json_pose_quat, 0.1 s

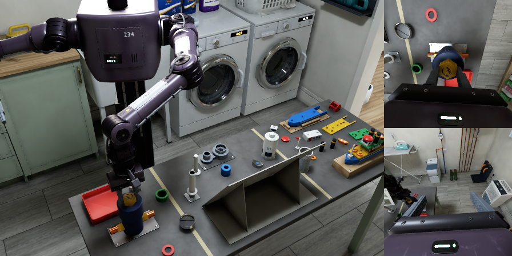R 511 -385 477, 78 35 -52, 41 -91 0, 110. L 546 -1 170, 0 0 -100, 35 -94 0, 40. Base. Camera 1372 111 1107, -78 9 -62, 11 99 1
{"right": {"position": [0.511, -0.385, 0.477], "rotation": [0.102, -0.853, -0.185, -0.478], "gripper": 0.110}, "left": {"position": [0.546, -0.001, 0.170], "rotation": [0.001, -0.984, -0.176, 0.000], "gripper": 0.040}, "base": [0.000, 0.000, 0.000]}

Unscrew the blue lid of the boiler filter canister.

{"right": {"position": [0.511, -0.384, 0.476], "rotation": [0.102, -0.853, -0.185, -0.477]}, "left": {"position": [0.548, 0.001, 0.172], "rotation": [0.001, -0.921, -0.388, 0.001], "gripper": 0.031}}
